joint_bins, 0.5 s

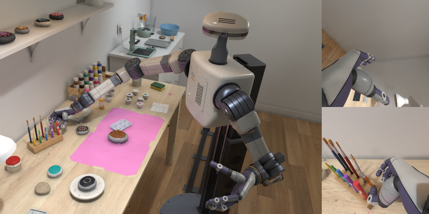R joints 59 47 -87 56 28 -9 119, 741 -384 66, 49 53 -69, 74 -67 1, 17, tips 17 24 106, 17 69 108, 7 44 70, -9 41 62, -21 39 56. L joints -30 14 77 139 80 -56 94, 313 503 402, 91 -37 17, -41 -81 42, 96, tips 15 12 123, 21 -106 124, 4 -106 125, -13 -107 122, -28 -104 102. Torso joints 720. Base. Camera 717 1039 1030, -32 -80 -51, -94 33 8

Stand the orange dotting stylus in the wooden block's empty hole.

142 170 121 189 126 107 137 58 128 128 128 128 128 128 128 128 131 128 128 130 128 128 130 128 128 128 128 128 128 128 255 128 128 128 128 128 128 128 128 128 128 128 128 128 128 128 128 128 128 128
